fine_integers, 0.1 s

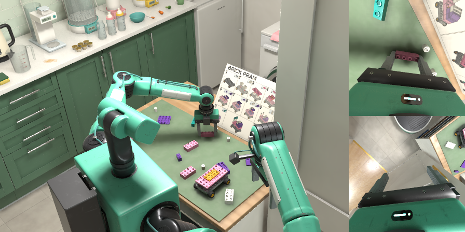R 364 -292 352, 0 0 -100, 30 96 0, 110. L 639 376 28, -1 -1 -100, 80 -60 0, 62. Base. Camera -309 -966 1314, 41 70 -58, 83 -55 -8
36377,-29188,35212,4698,31061,-2,11000,63949,37635,2848,28055,14089,-196,6235,0,0,0

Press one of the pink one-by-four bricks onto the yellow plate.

36372,-29182,35215,4699,31059,-11,11000,63949,37641,2651,28056,14087,-197,5274,4,-7,-4
